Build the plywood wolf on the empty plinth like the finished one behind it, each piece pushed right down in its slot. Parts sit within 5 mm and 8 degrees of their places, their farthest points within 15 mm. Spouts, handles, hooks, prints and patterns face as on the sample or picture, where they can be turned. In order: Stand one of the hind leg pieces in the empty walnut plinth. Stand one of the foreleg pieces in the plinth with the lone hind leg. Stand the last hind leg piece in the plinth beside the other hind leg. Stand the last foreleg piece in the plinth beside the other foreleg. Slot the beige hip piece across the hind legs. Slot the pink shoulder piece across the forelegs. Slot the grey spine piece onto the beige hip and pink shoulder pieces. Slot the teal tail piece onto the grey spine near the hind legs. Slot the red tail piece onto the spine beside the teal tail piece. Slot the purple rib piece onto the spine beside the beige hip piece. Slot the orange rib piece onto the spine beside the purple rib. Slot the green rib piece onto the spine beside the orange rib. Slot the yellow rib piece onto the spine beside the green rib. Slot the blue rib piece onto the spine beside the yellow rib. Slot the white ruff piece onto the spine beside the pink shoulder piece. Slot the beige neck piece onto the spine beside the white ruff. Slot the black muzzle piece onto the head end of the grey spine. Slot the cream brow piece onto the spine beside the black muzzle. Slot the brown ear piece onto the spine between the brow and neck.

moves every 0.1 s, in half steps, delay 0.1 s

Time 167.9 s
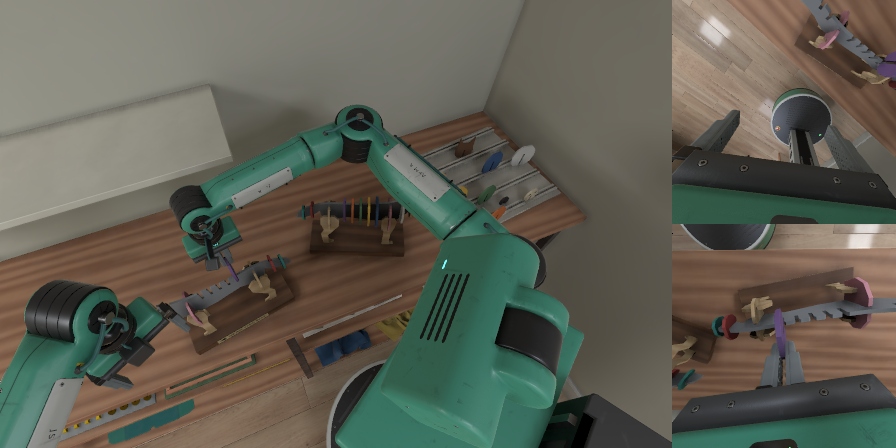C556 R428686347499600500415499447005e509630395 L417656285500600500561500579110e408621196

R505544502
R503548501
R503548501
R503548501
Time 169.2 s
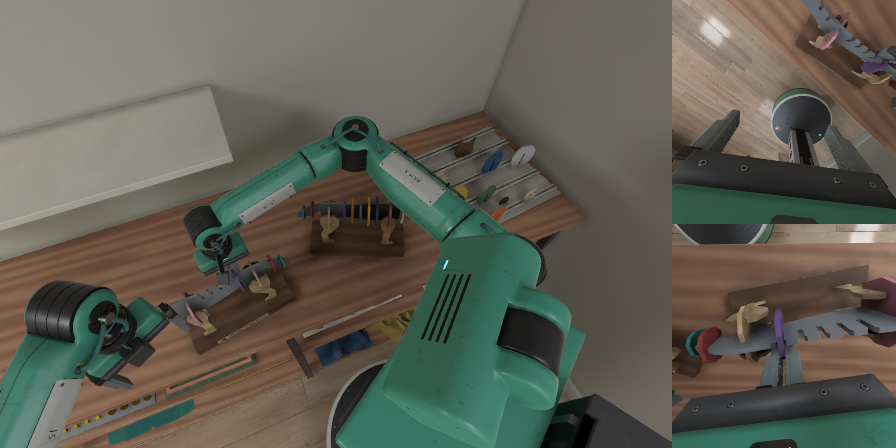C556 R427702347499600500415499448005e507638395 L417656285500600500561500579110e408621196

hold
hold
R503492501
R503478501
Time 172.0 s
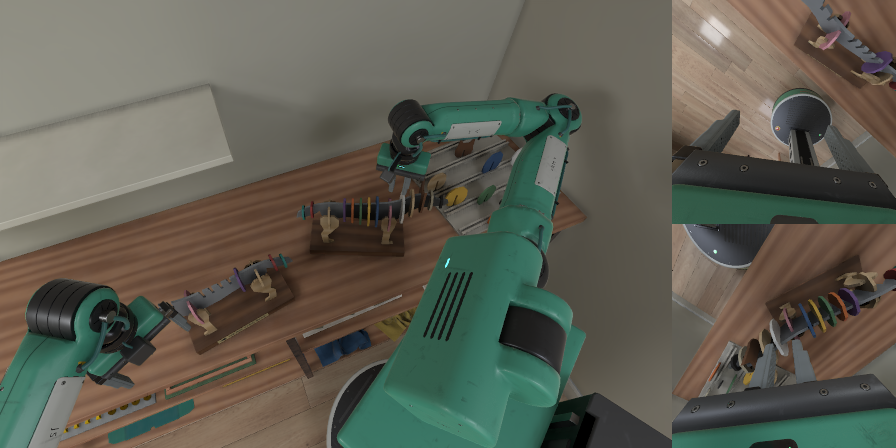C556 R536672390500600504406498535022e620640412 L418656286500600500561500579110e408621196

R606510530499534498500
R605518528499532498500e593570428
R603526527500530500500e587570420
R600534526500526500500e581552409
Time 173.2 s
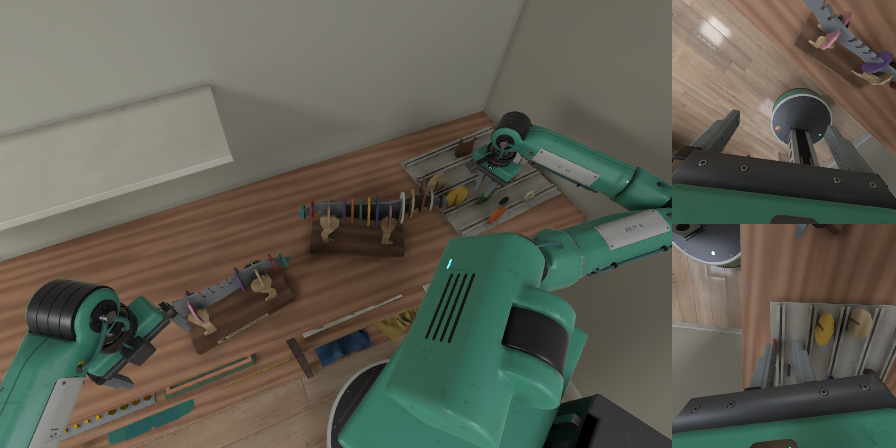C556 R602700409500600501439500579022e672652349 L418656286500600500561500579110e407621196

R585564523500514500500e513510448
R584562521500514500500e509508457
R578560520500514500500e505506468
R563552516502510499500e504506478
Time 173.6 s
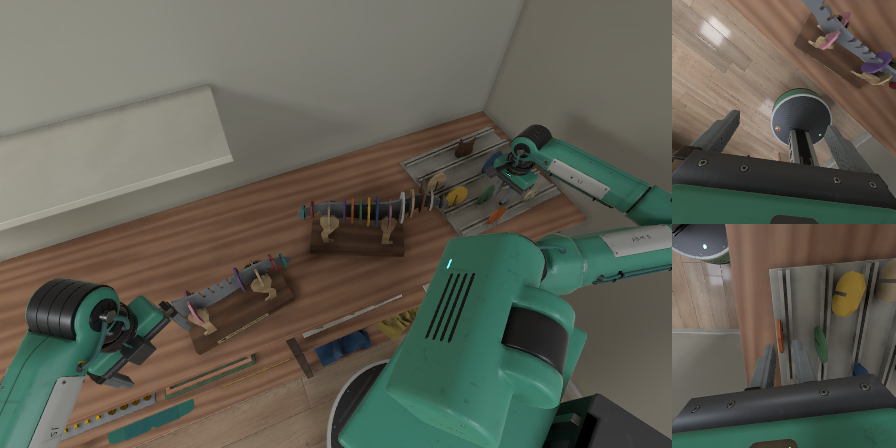C556 R618713414500600500447500585022e674653340 L418656286500600500561500579110e407621196

R544540511502506499500e501510488
R523530506500504500500
R509524500
R501514497
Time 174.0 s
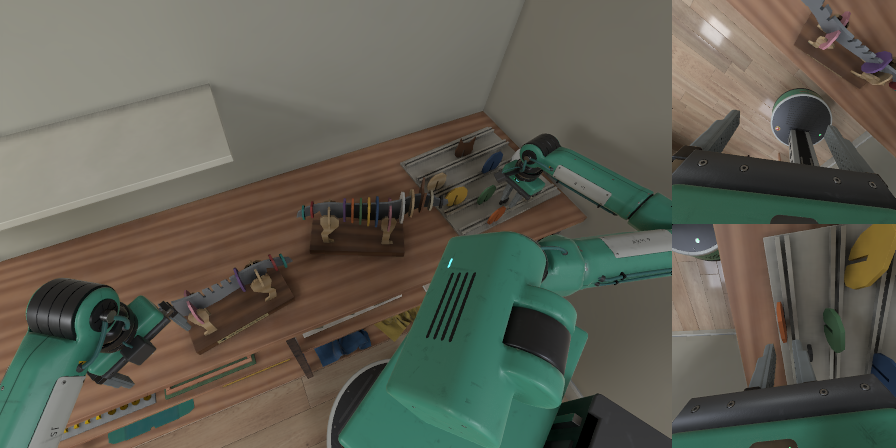C556 R626722416499600500451500587022e675655337 L418656286500600500561500579110e407621196

hold
hold
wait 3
R498498496
hold
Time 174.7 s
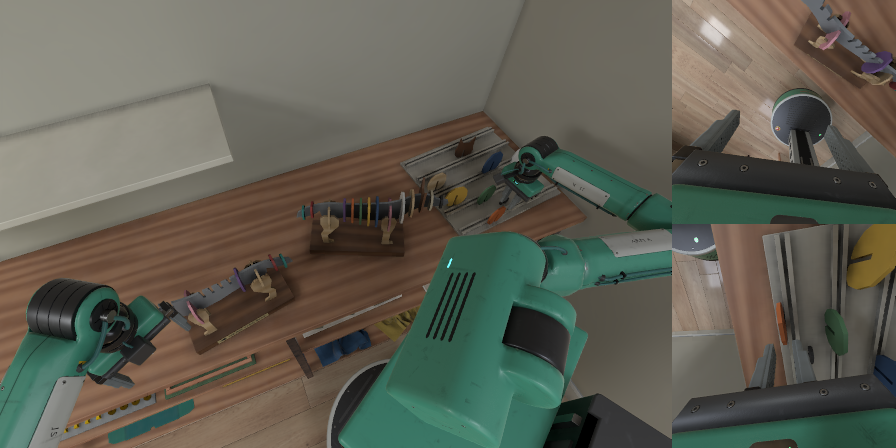C556 R626723416500600500451500587022e675655337 L418656286500600500561500579110e407621196

hold
hold
R501518497
R501538497503500501500
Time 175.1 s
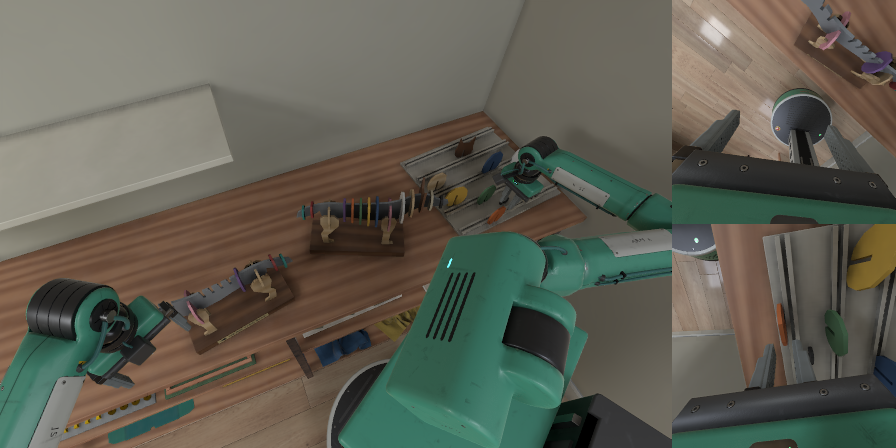C556 R626723416500600500451500587022e675655337 L418656286500600500561500579110e407621196

R502542499e497516504
R502536499
R501522497
R501506497
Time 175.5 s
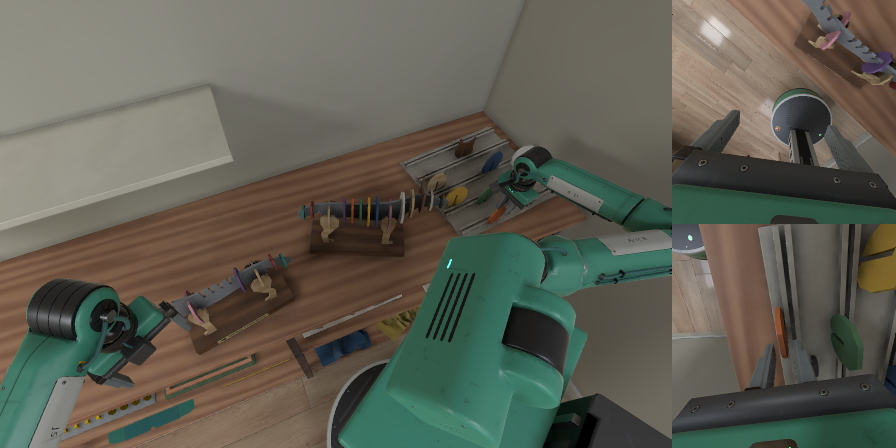C556 R626732416499600501451499587022e674657338 L418656286500600500561500579110e407621196

hold
R501496497500500500478
hold
hold
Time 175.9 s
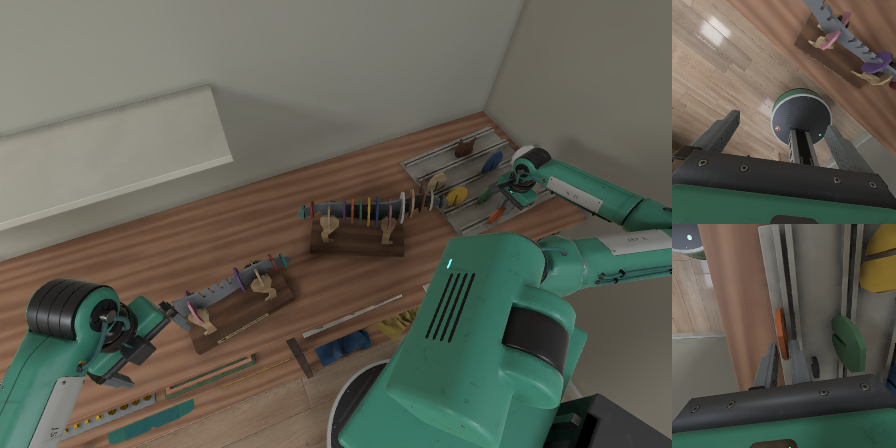C556 R626732416499600501451499587006e674657338 L418656286500600500561500579110e407621196

hold
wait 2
R500478500
R494456501500498500500e502492499
R475438504498492501500e499492514
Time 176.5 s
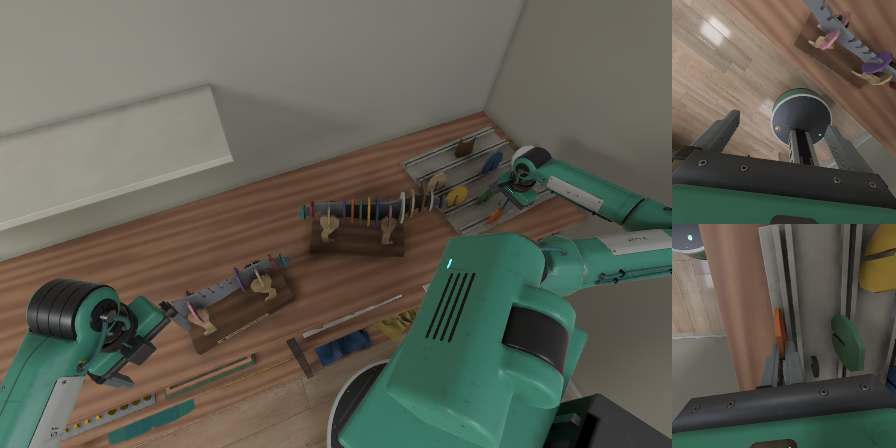C556 R626731416499600501451499587005e674657338 L418656286500600500561500579110e407621196

R451426510498488501500e495488534
R428432518497482504500e487490561
R412446522497476504500e480496578
R400456521497476504500e474496588
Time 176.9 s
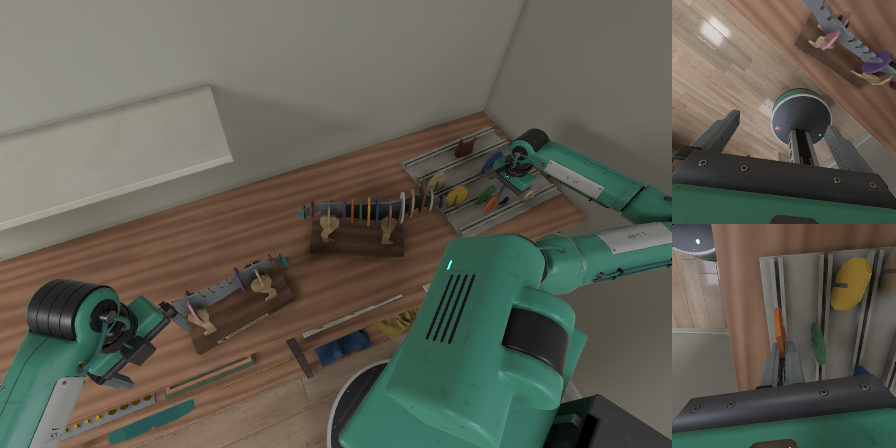C556 R616717419498600500443499582005e673655345 L418656285500600500561500579110e407622196

R396464517499478503500e469494591
R395470511498480501500e465500591
R394472509500482500500e457500593
R394474509501484502500e447492596
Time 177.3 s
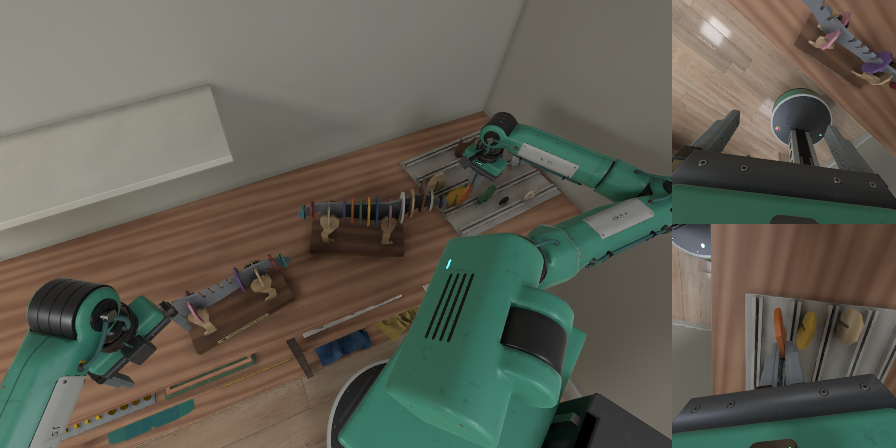C556 R590708423497600498429500570005e664654370 L418656286500600500561500579110e407621196

R394478509501484502500e444492591
R393478507500484500500e434496594
R394474509502484499500
R395478506502484499500
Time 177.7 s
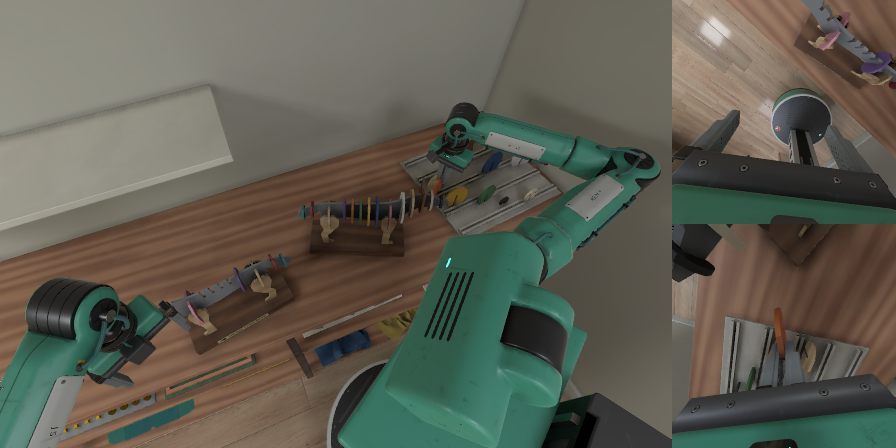C556 R569703425497600498422499562005e654652385 L418656286500600500561500579110e407621196

R392478505503484501500
R393480503503486501500
R392476501502484499500
R393476498502484499500
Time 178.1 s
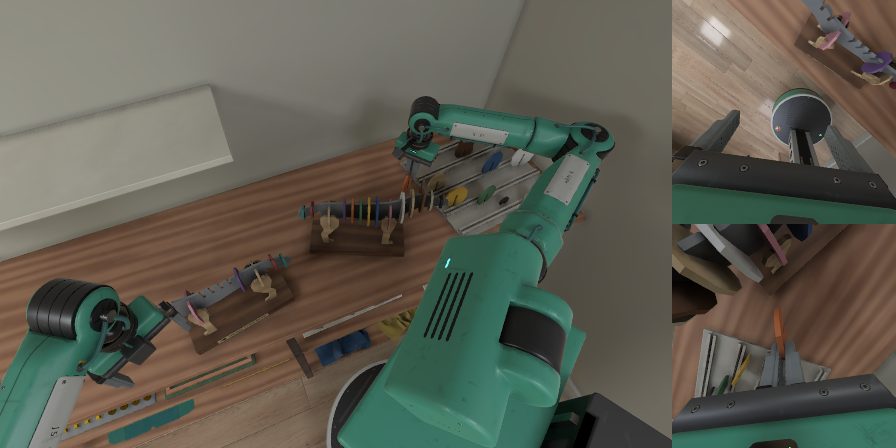C556 R546699427498600498415499553005e637650402 L418656286500600500561500579110e407621196

R394478493502486499500
R394476488501486502500e398482547
R394474484501484502500
R396472478501484502500
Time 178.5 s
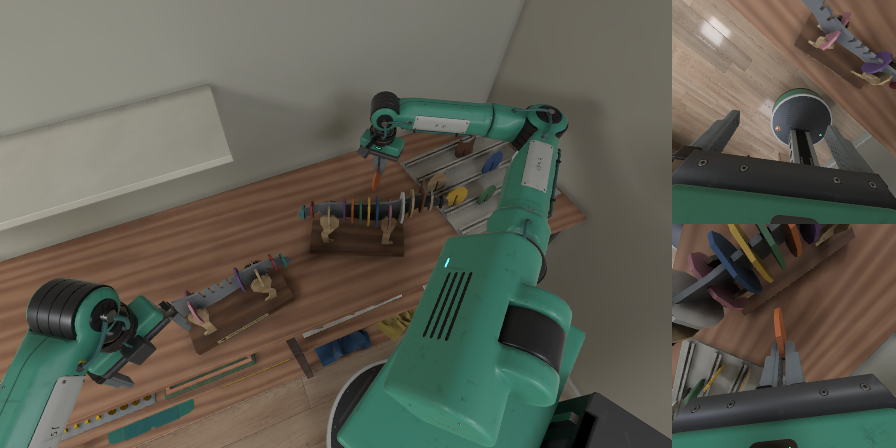C556 R519694425499600499409500541005e609646417 L418656286500600500561500579110e407621196

R396472471501484502500
R397472464500484500500
R401470458500484500500e395476515
R407470452501486502500
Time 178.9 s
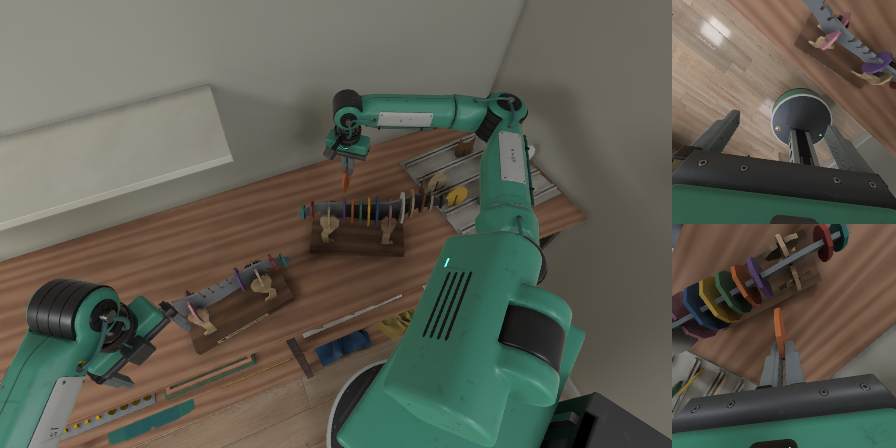C556 R499689420499600499405500531005e592644422 L418656286500600500561500579110e408621196

R410468446499486503500
R414470437498486501500
R416470431498484501500
R420470429498484501500
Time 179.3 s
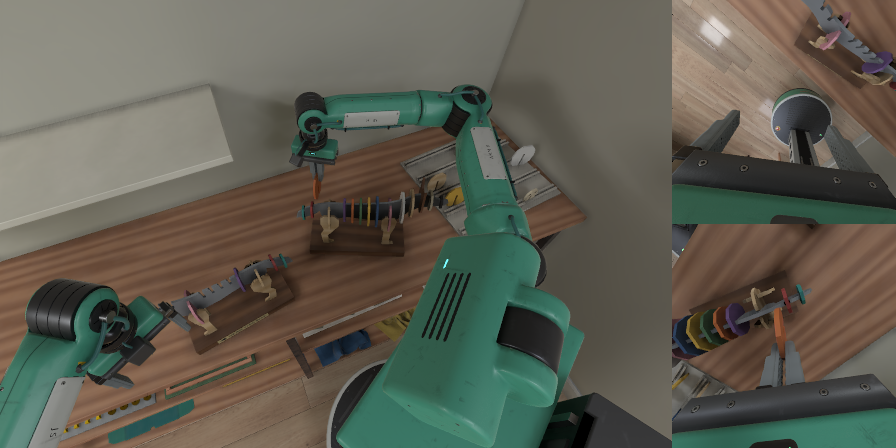C556 R479682408499600498402500521005e571639422 L418656285500600500561500579110e408621196

R422470426498482501500e407478482
R423474423498480501500
R425474422498480501500
R428478420500478500500
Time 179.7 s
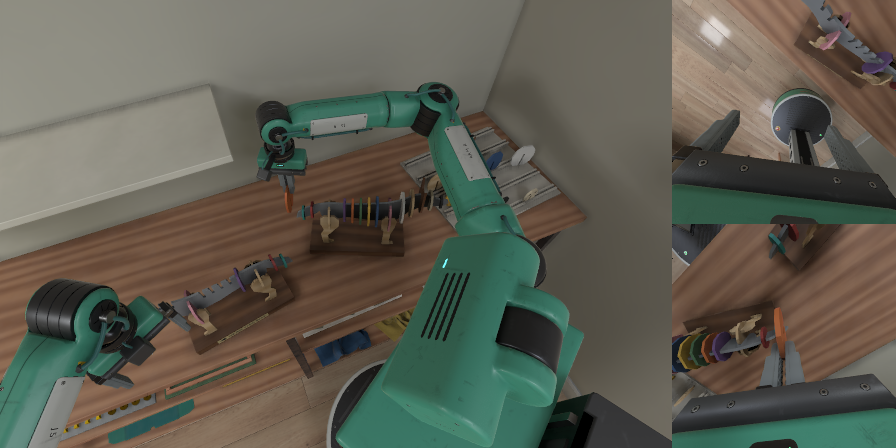C556 R461676393500600497400500507005e550635419 L418656285500600500561500579110e408621196

R430480419501474502500
R431482417501472502500
R434486415501470502500
R438490413503466501500e415484446
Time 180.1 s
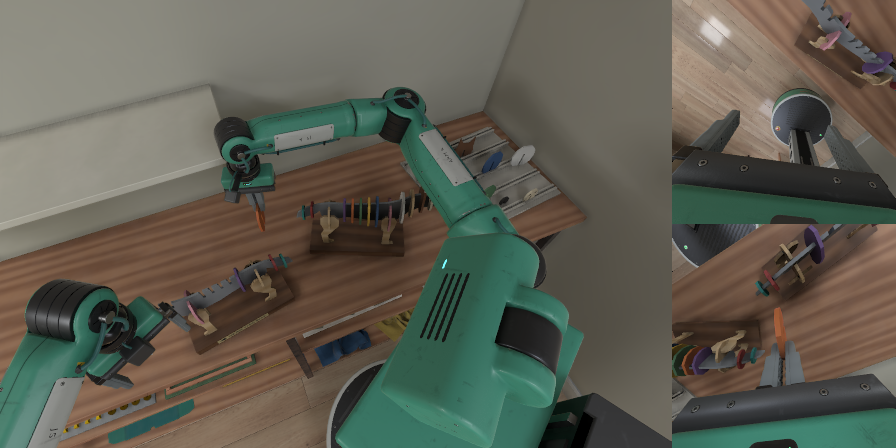C556 R445672375500600497401500488005e530632410 L418656285500600500561500579110e408621196

R439494410504464503500
R441500409504464503500
R442510413502464504500
R454526430501470502500
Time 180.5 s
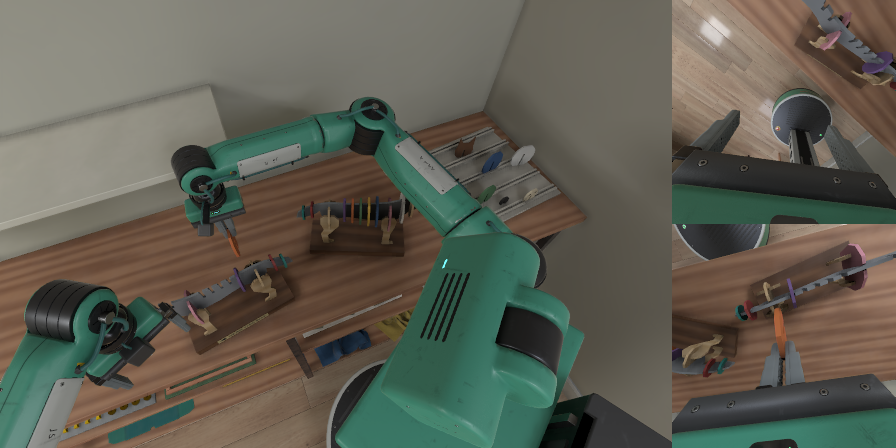C556 R431672355500600499407500462005e513630398 L418656285500600500561500579110e408621196

R467540447501478502500
R486544474
R498538492
R505522502
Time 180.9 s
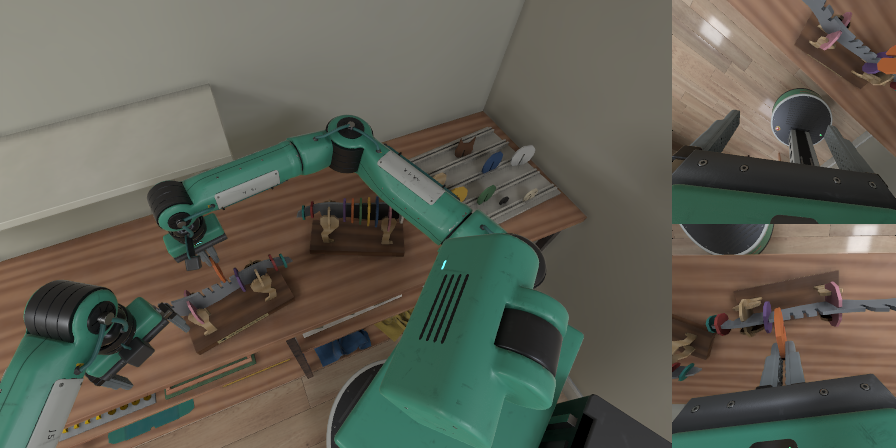C556 R422679343500600500415500447005e503634390 L417656285501600500561500579110e408621196

R505506502500498500500
hold
hold
hold
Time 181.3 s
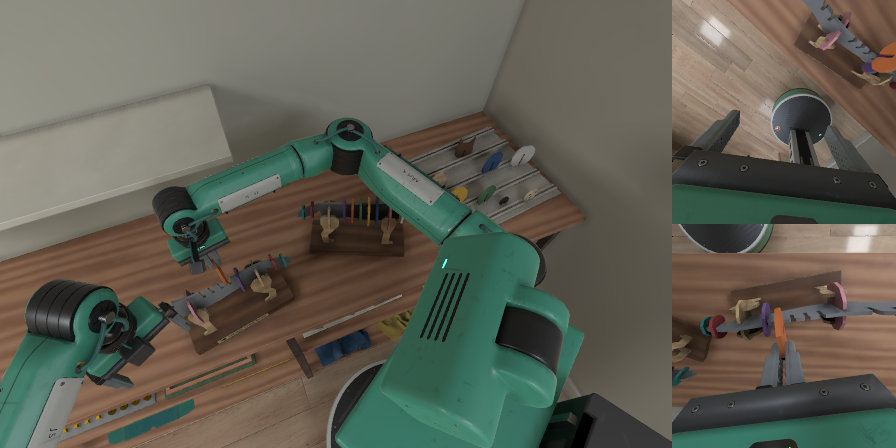C556 R422682343500600500415500447005e503635390 L418656285500600500561500579110e408621196

hold
R505498502
R506498503
hold
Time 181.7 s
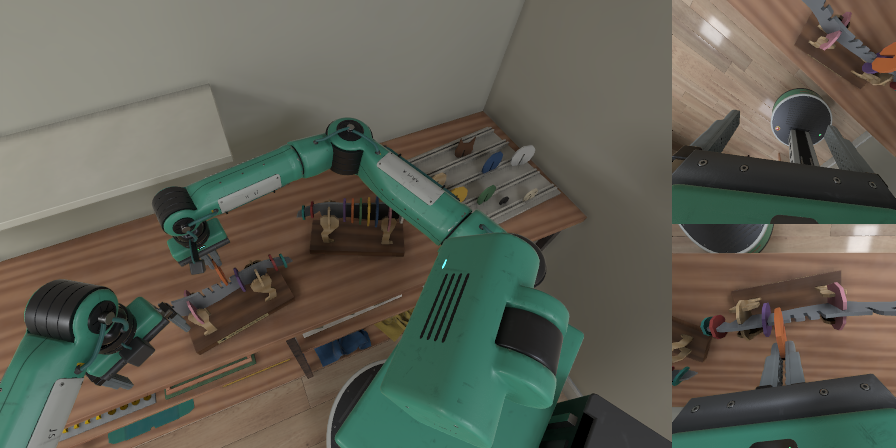C556 R423682343500600500415500447005e503635390 L417656285500600500561500579110e408621196

hold
hold
R507502501500502500500
R511504503498504501500
R509506504
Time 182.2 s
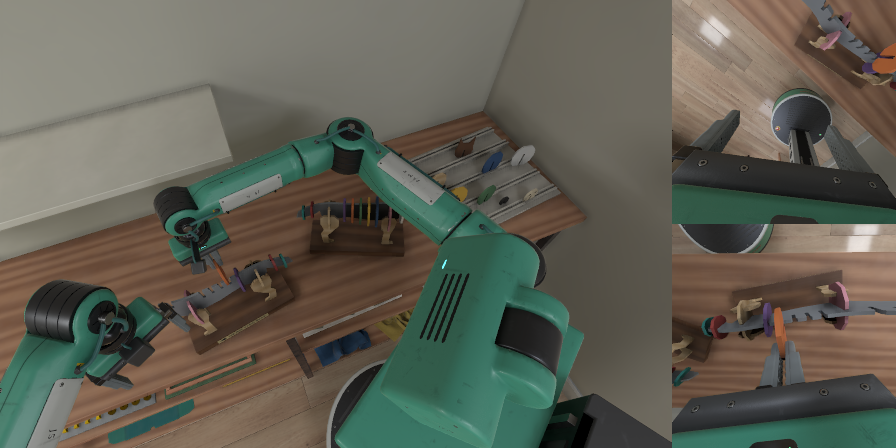C556 R423683344500600500415500448005e504636391 L417656285501600500561500579110e408621196

R505506502
R504510500
R504516498
R503526501
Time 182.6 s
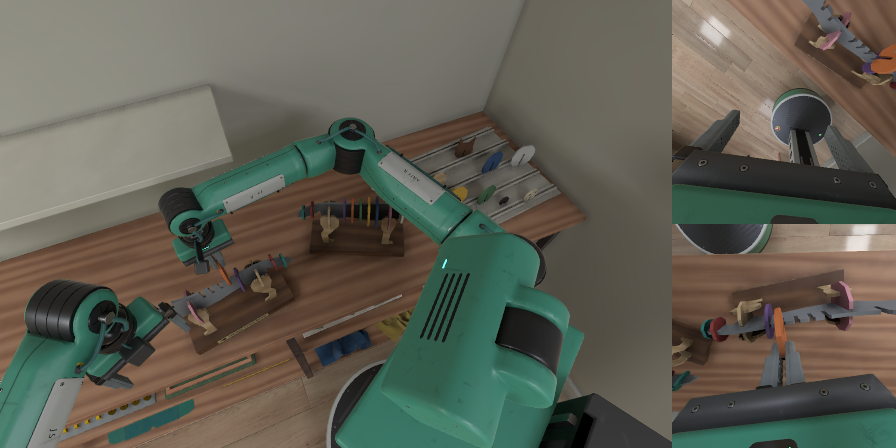C556 R424685344499600499414499448005e504637392 L417656285500600500561500579110e408621196

R503536501
R503544501
R503546501
R504546500
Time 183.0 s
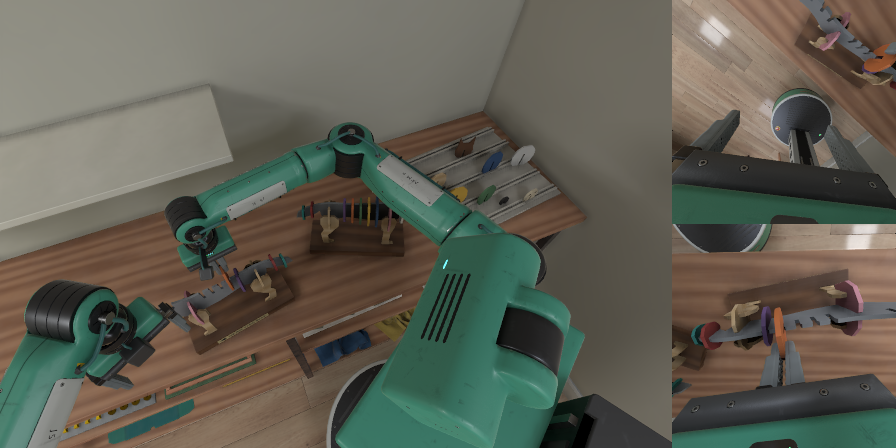C556 R424693344499600499414499448005e504640392 L418656285500600500561500579110e408621196

R504546500
R503544501
R503540501
R503524501
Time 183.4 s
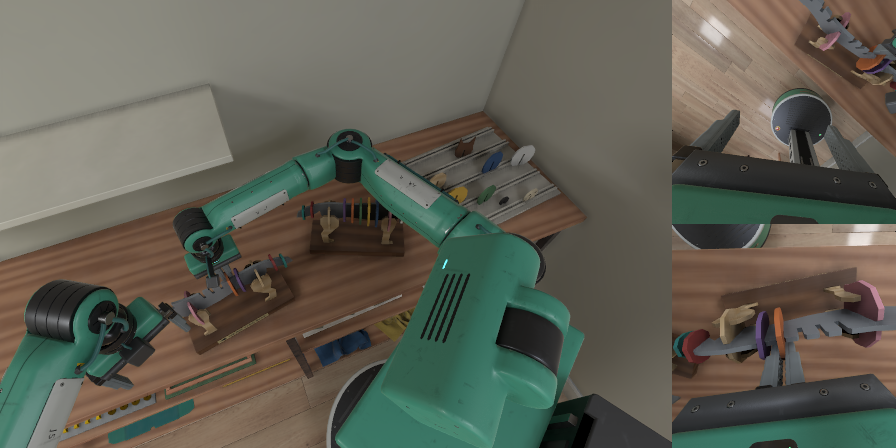C556 R424702344499600499414499448005e504645393 L418656285500600500561500579110e408621196

hold
R504512500
hold
R503512501
R497512499
R495512498
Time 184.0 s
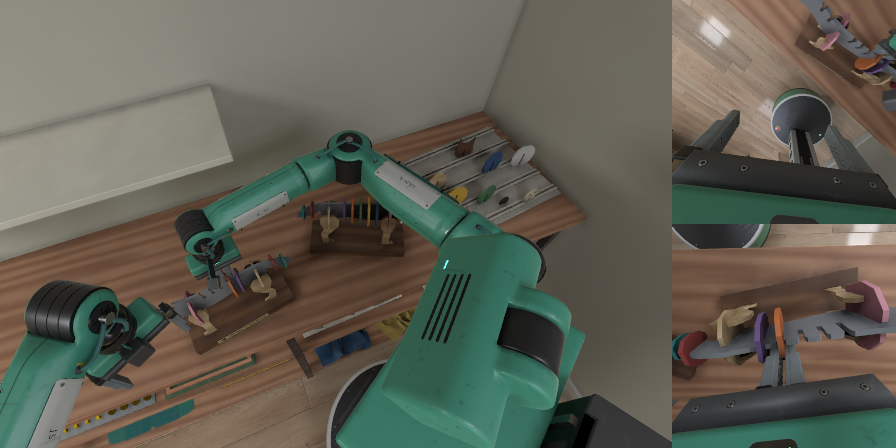C556 R424702344499600499414499448005e504646393 L418656285500600500561500579110e408621196

hold
R500510500
R503504501
R503500501501502502510
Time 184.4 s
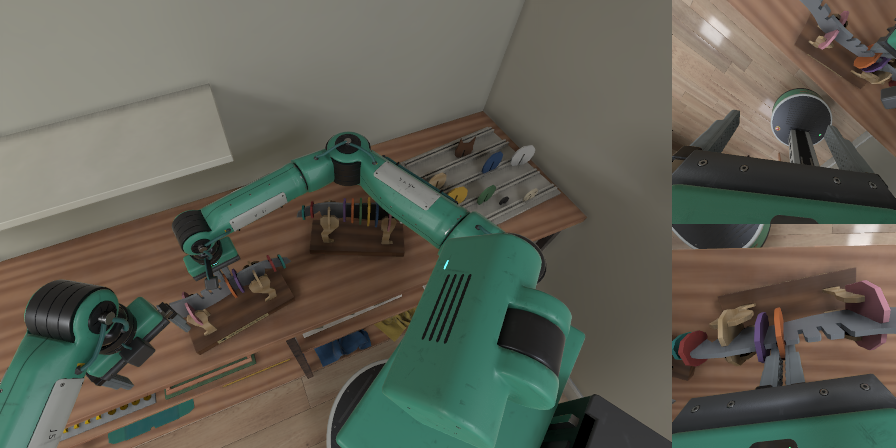C556 R423702344500600499414499448005e503646392 L418656285500600500561500579110e408621196

R504498503501502502505
R505494502
R504478500
R504462500
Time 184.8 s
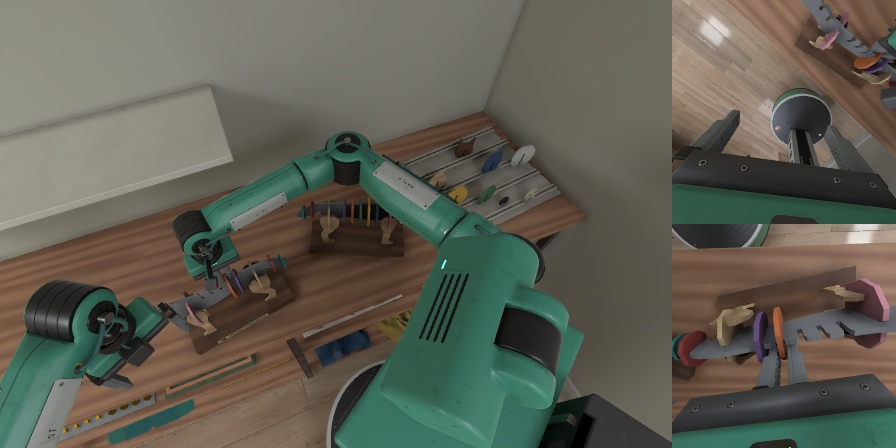C556 R423702344499600499414499449010e503646392 L417656285501600500561500579110e408621196

R510456506500502500500
R523460517500506500500
R547464536500514500500
R569468554500520500512
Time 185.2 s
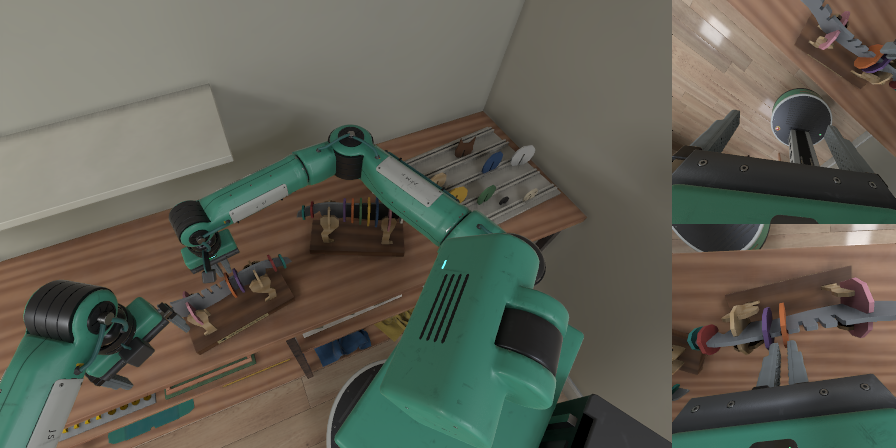C556 R425694345499600500413499451010e505642394 L417656285501600500561500579110e408621196

R583474562500524500500
R588480564500526500500e583486558
R591484565502528499500
R593486564502526499500
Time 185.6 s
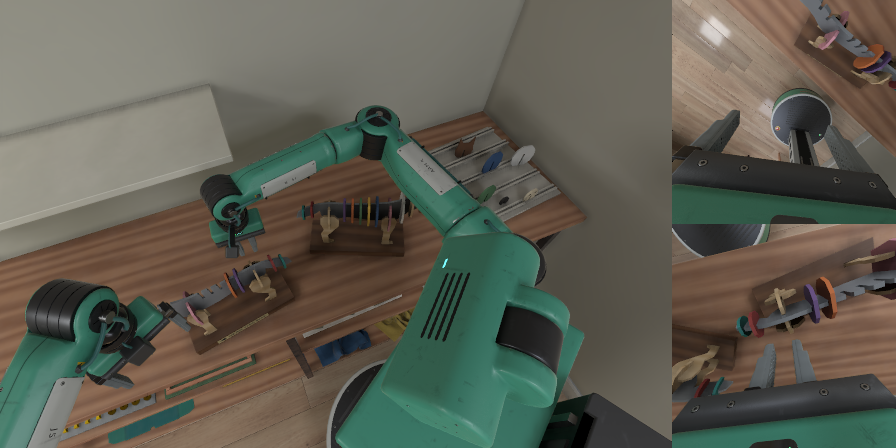C556 R441689358498600500406498467022e522638406 L418656285500600500561500579110e408621196

R595490563500524500500
R595492563500524500500
R596494562499522498500
R596496558499520498500
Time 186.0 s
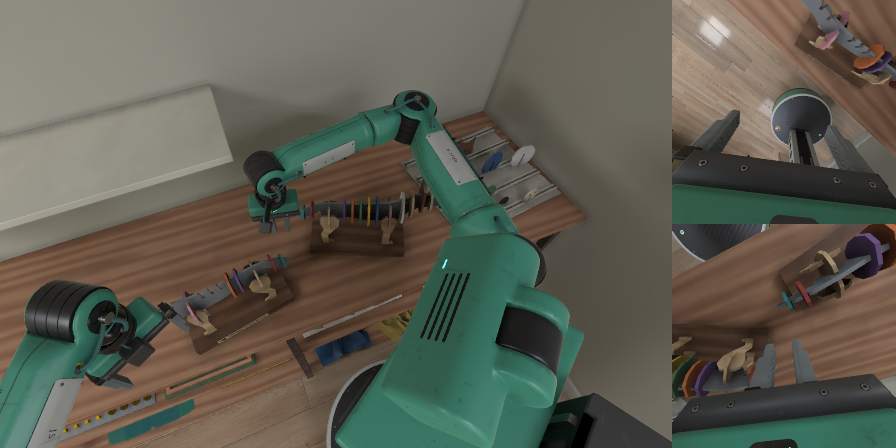C556 R461687372498600501401498485022e544638417 L418656285501600500561500579110e408621196

R597500555499520498500e607504522
R597502555499520498500e608504515
R597502555499520498500e609512510
R599504554500522500500e612512502
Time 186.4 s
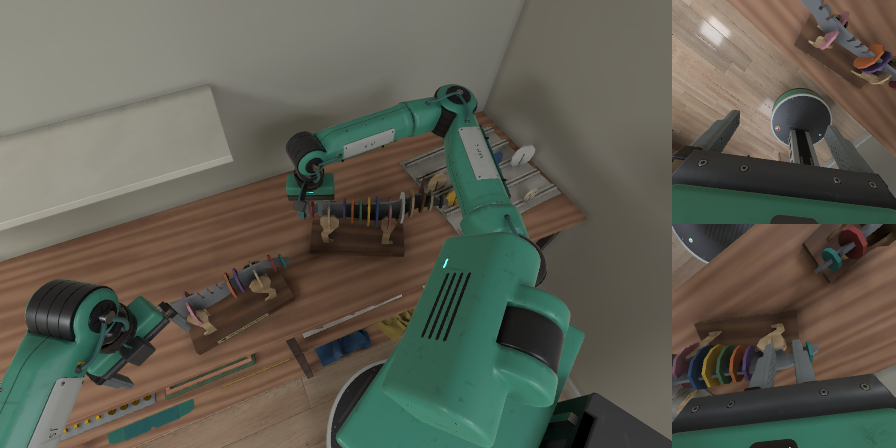C556 R482687385498600500400498501022e568639422 L418656285501600500561500579110e408621196

R598506552500524500500
R600506551499524498500
R601506549501526497500
R601506549502528499500
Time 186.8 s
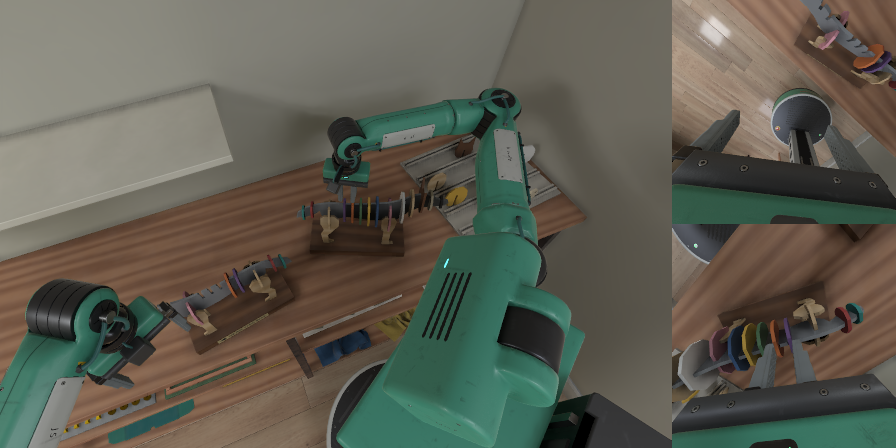C556 R503688397499600500402499518022e594642421 L418656285500600500561500579110e408621196

R601508546500530500500
R600508544499532498500
R602510543501534497500
R601512541502534499500
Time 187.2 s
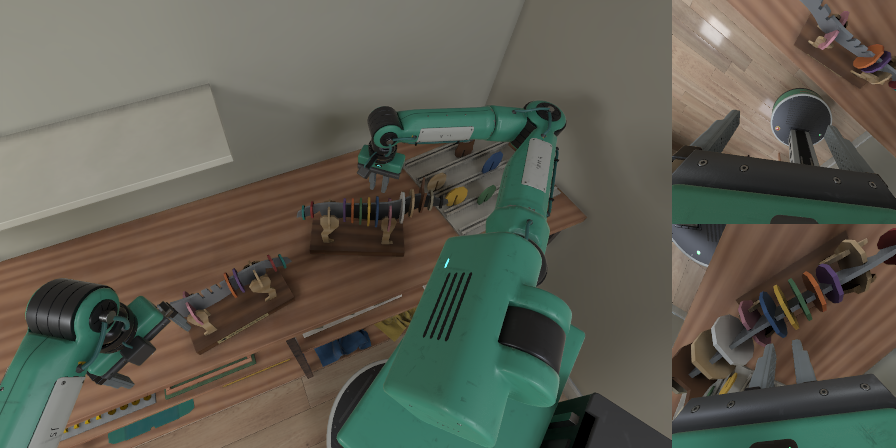C556 R525690407499600500408499540022e618647413 L418656286500600500561500579110e408621196

R602514539500534500500
R603516536500532500500
R605520535502528499500e578516434
R604522533502524499500e571518433 Le497504504
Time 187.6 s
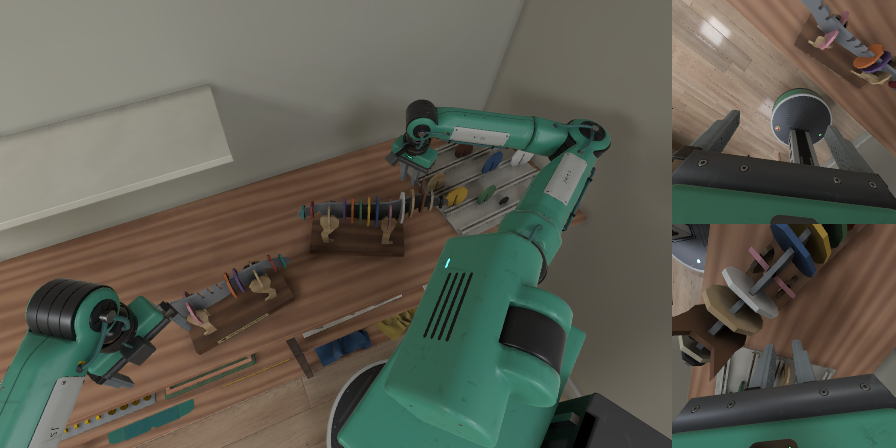C556 R548694417499600501421499562022e639650400 L418656286500600500561500579110e408621196

R602524530500522500500e564514432
R602526530500520500500e556510432
R603528527499516498500e554514431
R602528525502514499500e546510433
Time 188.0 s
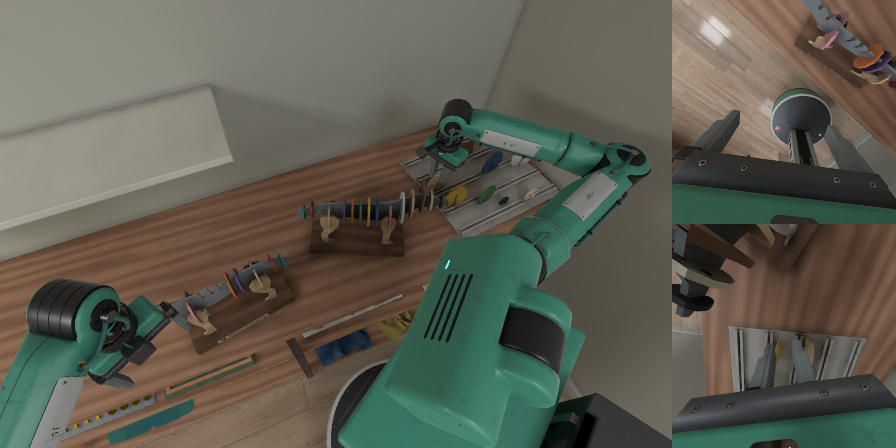C556 R571699424499600501433499574022e655654384 L418656286500600500561500579110e407622196

R603534524502514499500e543506432
R603534523500512500500e535504438
R600532522500512500500e529504444
R601534523500512500500e525506448
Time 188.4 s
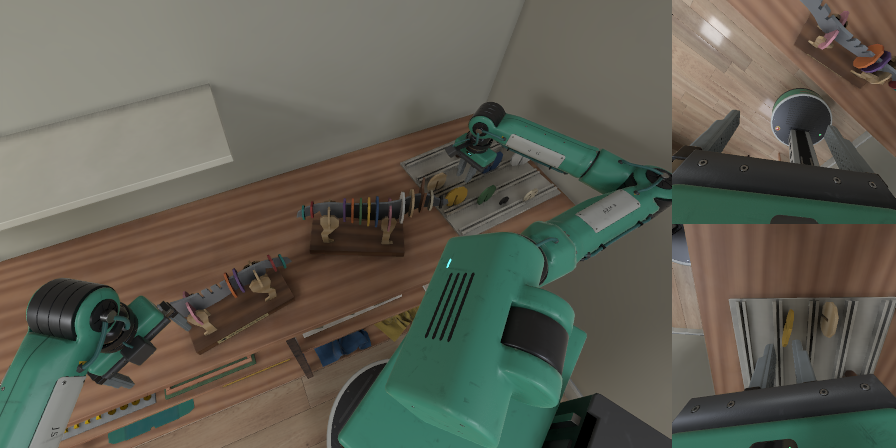C556 R593707430499600501441499581022e664655369 L418656286500600500561500579110e407622196

R601536523500510500500e519504456
R594536520502510499500e514506463
R576532516502508499500
R556526511502506499500
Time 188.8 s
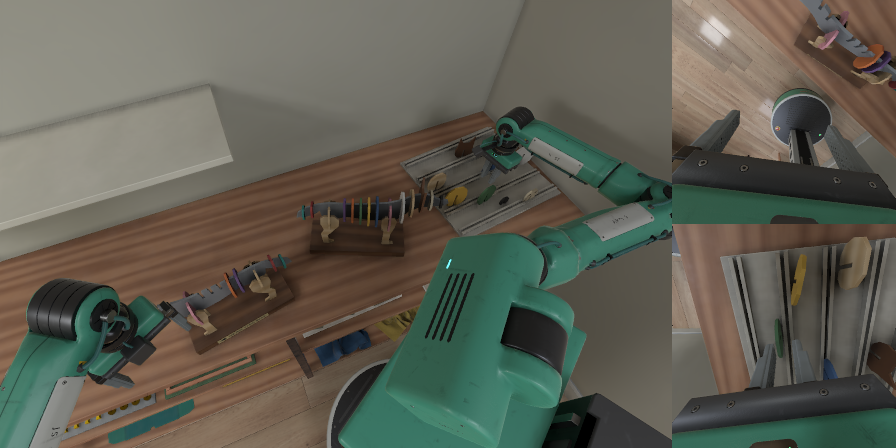C556 R615715435499600500448499585022e669657359 L418656286500600500561500579110e407622196

R530522505
R512520501500502500500
R501512497
hold
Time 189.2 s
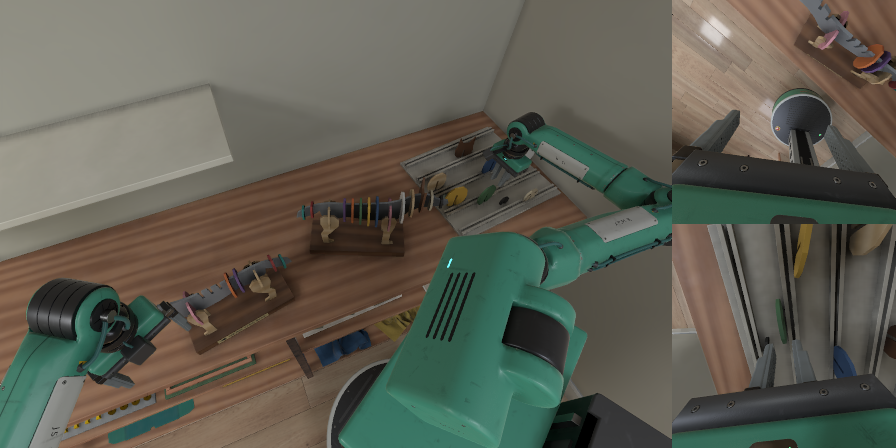C556 R623721437499600501451499587022e670657356 L418656286500600500561500579110e407622196

hold
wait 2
R499498498
R496498497
R495498496
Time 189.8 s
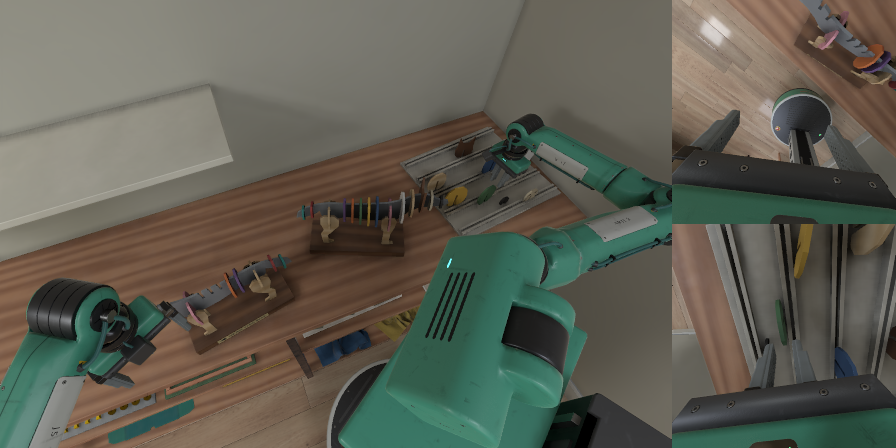C556 R622722437499600501451499587022e670657357 L418656286500600500561500579110e407622196

hold
hold
R503516496
R503534496499500498500e499508503
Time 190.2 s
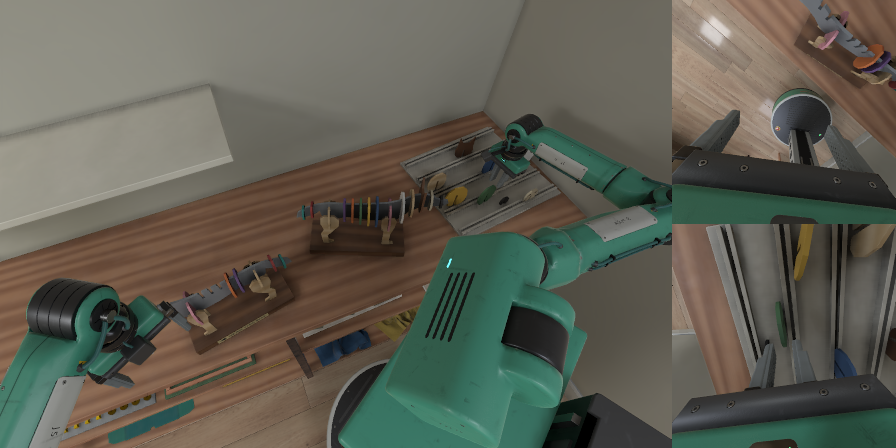C556 R622722437499600501451499587022e670657357 L418656286500600500561500579110e407622196

R501540497e498508505
R501536497e496506509
R501520497
R501506497
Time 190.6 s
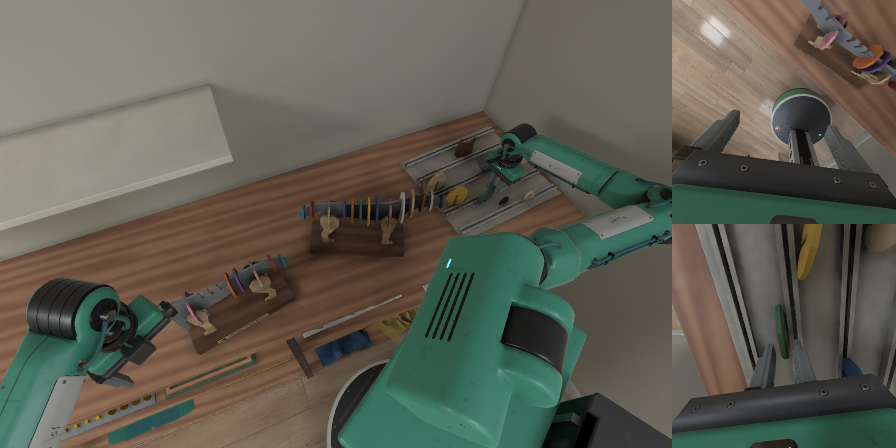C556 R622731437500600500451500587022e669658358 L418656286500600500561500579110e407622196

hold
R501498497500500500478
hold
hold
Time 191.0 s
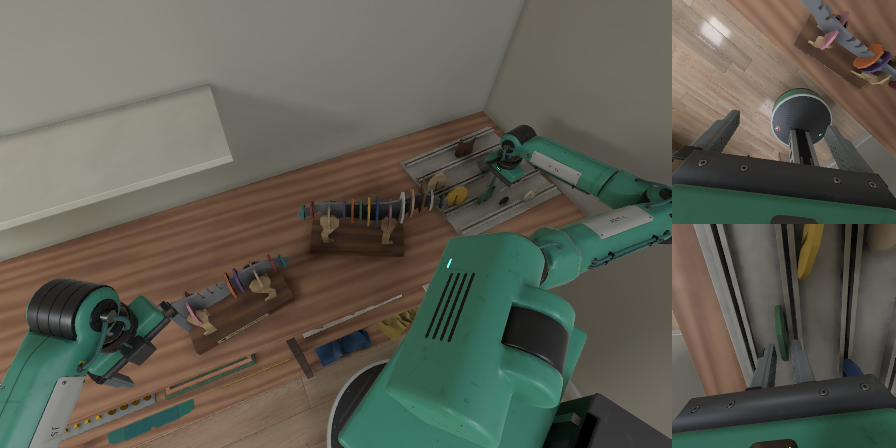C556 R622731437500600500451500587009e669658358 L418656286500600500561500579110e407622196

hold
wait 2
R498478501
R491460509500498500500
R471450531501492502500e487498534
